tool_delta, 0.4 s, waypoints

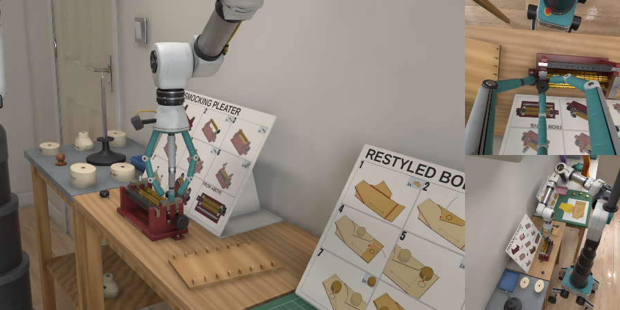R -126 402 1073, 0 100 0, -15 0 99, 34, tips 0 -24 200, 20 11 199, -20 11 199. Camera 500, 1 28 96, 100 -3 0

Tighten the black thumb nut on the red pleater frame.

R500500500501500524485t500509500i493496500m507497500
